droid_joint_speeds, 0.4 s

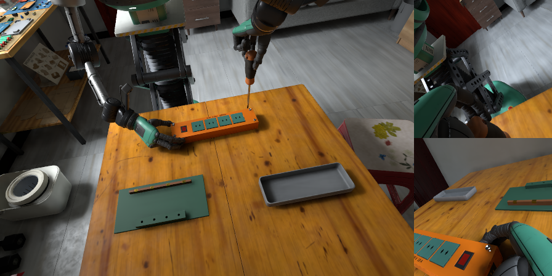R joints 15 13 -27 86 69 -42 4, 468 48 704, -20 81 -55, 97 24 0, 68, tips 15 6 124, 24 90 125, 7 88 125, -10 43 56, -22 42 51. L joints 115 52 -118 83 127 -107 -144, 438 306 910, -3 -5 -100, 99 17 -4, 24, tips 14 -27 124, 23 -65 125, 6 -67 126, -10 -43 56, -21 -38 54. Torso joints 218. Base. Camera 961 143 1237, -64 0 -77, 13 99 -10

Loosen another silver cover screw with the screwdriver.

[0.00, 0.00, 0.00, 0.00, 0.00, 0.00, 0.00, 0.44, 0.000, 0.000, 0.000, 0.000, 0.000, 0.000, 0.000, 0.000, 0.000, 0.000, 0.000, 0.000, 0.000, 0.000, 0.000, -0.03, -0.03, 0.01, 0.00, -0.14, -0.07, -0.24, 0.90, 0.000, 0.000, 0.000, 0.000, 0.000, 0.000, 0.000, 0.000, 0.000, 0.000, 0.000, 0.000, 0.000, 0.000, 0.000, -0.001, 0.000, 0.000, 0.000]
